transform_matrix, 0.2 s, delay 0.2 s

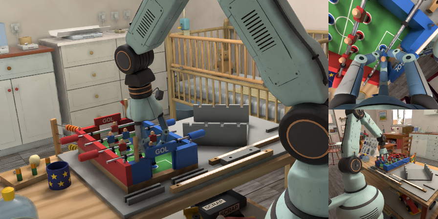R 141 -400 91, -11 -4 -99, -12 99 -2, 14, tips 0 -11 148, 14 10 148, -14 10 148. Base. Camera 519 505 489, -41 -87 -29, -89 44 -7
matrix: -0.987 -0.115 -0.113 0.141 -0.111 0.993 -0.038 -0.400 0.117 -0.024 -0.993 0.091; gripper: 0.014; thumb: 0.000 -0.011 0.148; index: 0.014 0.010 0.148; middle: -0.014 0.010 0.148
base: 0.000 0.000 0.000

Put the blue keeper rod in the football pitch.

matrix: -0.987 -0.115 -0.114 0.141 -0.111 0.993 -0.039 -0.401 0.118 -0.026 -0.993 0.088; gripper: 0.001; thumb: 0.000 -0.008 0.147; index: 0.013 0.008 0.148; middle: -0.008 0.000 0.144
